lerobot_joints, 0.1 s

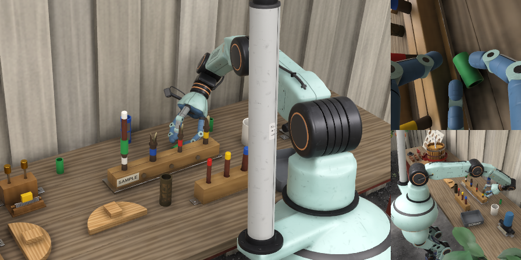R joints 16 77 42 36 95 34, 527 -13 40, -38 69 -61, 29 -54 -79, 35, tips 0 -26 147, 22 13 147, -22 12 147. Torso joints 270. Base. Camera -810 903 1046, 69 -51 -51, -56 -83 5
{"j1.pos": 15.6, "j2.pos": 76.8, "j3.pos": 42.3, "j4.pos": 36.3, "j5.pos": 94.8, "j6.pos": 34.1, "grip.pos": 24, "thumb_x.pos": 0.0, "thumb_y.pos": -25.6, "thumb_z.pos": 146.9, "index_x.pos": 21.8, "index_y.pos": 12.7, "index_z.pos": 146.8, "middle_x.pos": -21.9, "middle_y.pos": 12.4, "middle_z.pos": 146.7, "t1.pos": 270.1, "forward.pos": 0.0, "left.pos": 0.0, "turn_left.pos": 0.0}

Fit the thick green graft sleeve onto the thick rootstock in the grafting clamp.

{"j1.pos": 15.6, "j2.pos": 77.2, "j3.pos": 41.9, "j4.pos": 36.3, "j5.pos": 94.8, "j6.pos": 34.1, "grip.pos": 25, "thumb_x.pos": 0.0, "thumb_y.pos": -25.9, "thumb_z.pos": 147.0, "index_x.pos": 21.8, "index_y.pos": 13.0, "index_z.pos": 146.9, "middle_x.pos": -22.3, "middle_y.pos": 12.5, "middle_z.pos": 146.8, "t1.pos": 270.1, "forward.pos": 0.0, "left.pos": 0.0, "turn_left.pos": 0.0}
